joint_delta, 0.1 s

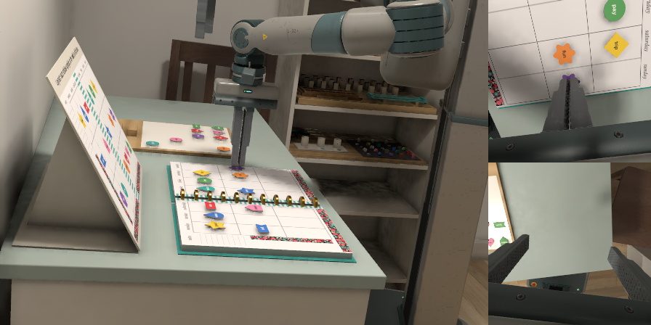R joints 100 16 -87 87 -81 96 -108, 625 -17 231, 0 0 -100, 0 -100 0, 128. L joints 96 85 -109 116 85 -78 -45, 440 525 39, 0 0 -100, 97 25 0, 4. Torso joints 678. Base. Camera 300 2033 478, 8 -96 -28, -99 -12 11

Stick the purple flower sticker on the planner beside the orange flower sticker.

L491497495497494512502503 B500500500
